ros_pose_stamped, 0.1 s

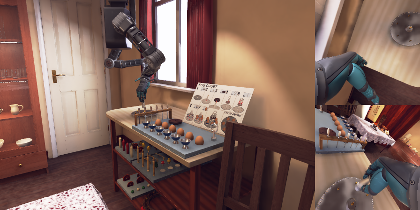R 160 -114 125, 0 0 -100, -43 -90 0, 17, tips 16 26 124, 24 58 125, 7 57 125, -10 43 56. L 143 241 203, -70 11 -71, -71 5 70, 96, tips 15 12 123, 21 -106 124, 4 -106 125, -13 -107 122. Base. Camera 163 -1738 436, 6 98 -21, 100 -7 -1
right_pose: {position: {x: 0.1603, y: -0.1139, z: 0.1250}, orientation: {x: 0.975, y: -0.222, z: 0.000, w: 0.000}}
right_gripper: {position: 0.0166}
right_thumb: {thumb_x: 0.0158, thumb_y: 0.0261, thumb_z: 0.1243}
right_index: {index_x: 0.0241, index_y: 0.0584, index_z: 0.1252}
right_middle: {middle_x: 0.0071, middle_y: 0.0570, middle_z: 0.1252}
right_ring: {ring_x: -0.0099, ring_y: 0.0427, ring_z: 0.0557}
left_pose: {position: {x: 0.1428, y: 0.2413, z: 0.2029}, orientation: {x: 0.622, y: -0.684, z: -0.296, w: 0.239}}
left_gripper: {position: 0.0960}
left_thumb: {thumb_x: 0.0151, thumb_y: 0.0120, thumb_z: 0.1231}
left_index: {index_x: 0.0211, index_y: -0.1057, index_z: 0.1242}
left_middle: {middle_x: 0.0040, middle_y: -0.1062, middle_z: 0.1253}
left_ring: {ring_x: -0.0125, ring_y: -0.1069, ring_z: 0.1216}
base: {forward: 0.0000, left: 0.0000, turn_left: 0.000}

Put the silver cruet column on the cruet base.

right_pose: {position: {x: 0.1598, y: -0.0918, z: 0.1180}, orientation: {x: 0.990, y: -0.140, z: 0.000, w: 0.000}}
right_gripper: {position: 0.0014}
right_thumb: {thumb_x: 0.0150, thumb_y: 0.0411, thumb_z: 0.1206}
right_index: {index_x: 0.0230, index_y: 0.0533, index_z: 0.1232}
right_middle: {middle_x: 0.0059, middle_y: 0.0460, middle_z: 0.1192}
right_ring: {ring_x: -0.0099, ring_y: 0.0422, ring_z: 0.0558}
left_pose: {position: {x: 0.1429, y: 0.2412, z: 0.2028}, orientation: {x: 0.622, y: -0.685, z: -0.295, w: 0.240}}
left_thumb: {thumb_x: 0.0150, thumb_y: 0.0119, thumb_z: 0.1231}
left_index: {index_x: 0.0211, index_y: -0.1056, index_z: 0.1242}
left_ring: {ring_x: -0.0126, ring_y: -0.1069, ring_z: 0.1215}
